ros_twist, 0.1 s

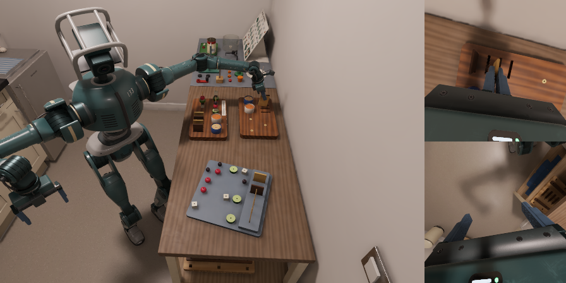R 333 -417 233, 0 0 -100, 0 100 0, 110. L 321 789 98, 29 28 -91, 69 -72 0, 5. Base. Camera 1053 -351 1011, -52 50 -70, 69 72 0

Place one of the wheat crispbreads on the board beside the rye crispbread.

right_twist: {linear: {x: 0.000, y: 0.000, z: 0.000}, angular: {x: 0.00, y: 0.00, z: 0.00}}
right_gripper: {position: 0.110}
left_twist: {linear: {x: -0.016, y: 0.058, z: -0.002}, angular: {x: 0.00, y: 0.00, z: 0.00}}
left_gripper: {position: 0.007}
cmd_vel: {linear: {x: 0.000, y: 0.000}, angular: {z: 0.00}}
